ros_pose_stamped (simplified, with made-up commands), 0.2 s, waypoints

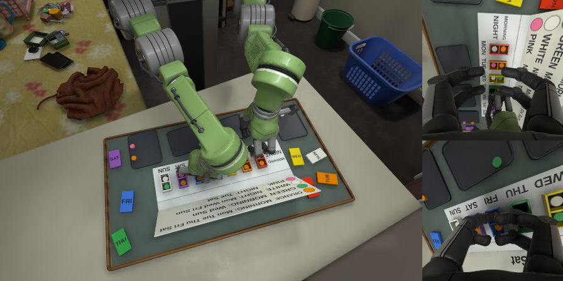R 556 -86 36, -27 -21 -94, 27 92 -29, 0, tips 0 -2 148, 18 11 108, -18 11 109, -18 -11 109. L 548 80 125, -1 0 -100, 100 4 -1, 25, tips 18 21 130, 18 -20 131, -18 -20 131, -18 20 130. Base. Camera 810 -106 666, -48 12 -87, 23 97 0
right_pose: {position: {x: 0.5557, y: -0.0864, z: 0.0361}, orientation: {x: -0.152, y: -0.972, z: 0.128, w: 0.121}}
right_gripper: {position: 0.0000}
right_thumb: {thumb_x: 0.0005, thumb_y: -0.0019, thumb_z: 0.1476}
right_index: {index_x: 0.0184, index_y: 0.0109, index_z: 0.1085}
right_middle: {middle_x: -0.0184, middle_y: 0.0112, middle_z: 0.1086}
right_ring: {ring_x: -0.0184, ring_y: -0.0112, ring_z: 0.1086}
left_pose: {position: {x: 0.5479, y: 0.0802, z: 0.1254}, orientation: {x: -0.693, y: -0.721, z: 0.003, w: 0.003}}
left_gripper: {position: 0.0251}
left_thumb: {thumb_x: 0.0184, thumb_y: 0.0207, thumb_z: 0.1304}
left_index: {index_x: 0.0184, index_y: -0.0204, index_z: 0.1308}
left_middle: {middle_x: -0.0184, middle_y: -0.0204, middle_z: 0.1307}
left_ring: {ring_x: -0.0184, ring_y: 0.0204, ring_z: 0.1304}
base: {forward: 0.0000, left: 0.0000, turn_left: 0.000}

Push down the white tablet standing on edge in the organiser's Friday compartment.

right_pose: {position: {x: 0.5561, y: -0.0862, z: 0.0402}, orientation: {x: -0.152, y: -0.972, z: 0.128, w: 0.121}}
right_thumb: {thumb_x: 0.0010, thumb_y: -0.0015, thumb_z: 0.1479}
right_index: {index_x: 0.0184, index_y: 0.0112, index_z: 0.1085}
right_ring: {ring_x: -0.0184, ring_y: -0.0112, ring_z: 0.1081}
left_pose: {position: {x: 0.5483, y: 0.0802, z: 0.1251}, orientation: {x: -0.693, y: -0.721, z: 0.003, w: 0.004}}
left_gripper: {position: 0.0253}
left_thumb: {thumb_x: 0.0184, thumb_y: 0.0212, thumb_z: 0.1304}
left_index: {index_x: 0.0184, index_y: -0.0205, index_z: 0.1308}
left_middle: {middle_x: -0.0184, middle_y: -0.0205, middle_z: 0.1306}
left_ring: {ring_x: -0.0184, ring_y: 0.0200, ring_z: 0.1303}
base: {forward: 0.0001, left: 0.0000, turn_left: 0.000}
